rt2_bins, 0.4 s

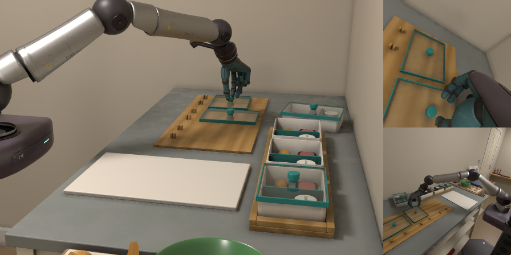R 564 548 936, 0 -1 -100, 35 94 -1, 31, tips 15 24 124, 24 70 125, 6 70 126, -10 41 66, -21 39 59. Base. Camera 793 -1044 1322, -21 93 -30, 98 22 0

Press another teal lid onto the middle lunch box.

0 128 129 122 129 127 130 174 128 128 128 128 128 128 128 128 128 128 128 128 128 128 128 128 128 128
